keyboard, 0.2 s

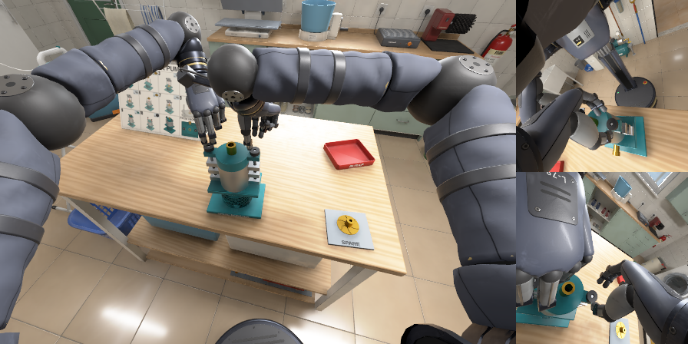R -10 314 397, 0 100 0, 37 0 93, 37, tips 15 21 124, 24 73 125, 6 73 126, -10 40 66, -21 39 60. L -132 315 414, 0 100 0, -39 0 92, 37, tips 15 -21 124, 24 -73 125, 6 -73 125, -10 -40 67, -22 -39 60. Base. Head -6 48. Camera 586, 0 74 67, 100 0 0

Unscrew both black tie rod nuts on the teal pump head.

-
